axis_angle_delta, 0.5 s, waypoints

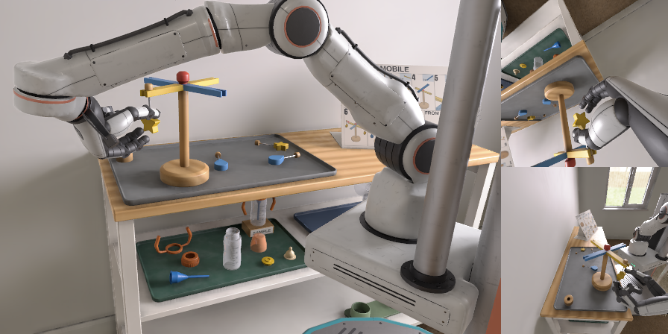R 561 321 171, 15 -99 -3, 60 11 -79, 52, tips 21 30 176, 33 103 178, 9 103 178, -14 57 94, -30 55 84. Camera -208 819 431, 62 -69 -36, -73 -68 4

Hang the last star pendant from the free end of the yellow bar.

position: -1.5 2.9 1.4; rotation: 0.60 -0.69 -0.41 2.3; gripper: 4.2; thumb: 0.0 0.5 0.0; index: 0.0 -0.4 0.0; middle: 0.0 -0.5 0.0; ring: 0.0 0.0 0.0; little: 0.1 0.0 0.0
